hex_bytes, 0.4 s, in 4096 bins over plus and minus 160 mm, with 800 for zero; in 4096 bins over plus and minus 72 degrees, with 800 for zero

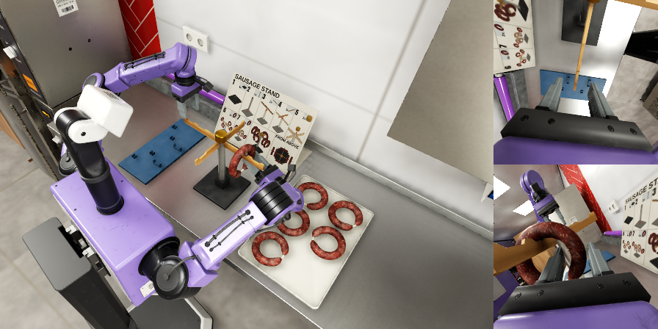R 47 894 823, -67 -28 68, 59 36 73, 46. L -176 786 947, 0 100 0, -63 0 -78, 50. Base. Camera 1104, 3 75 66, 100 -4 0

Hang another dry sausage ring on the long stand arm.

8028038008008008008418047FF7E780080080078F800800800
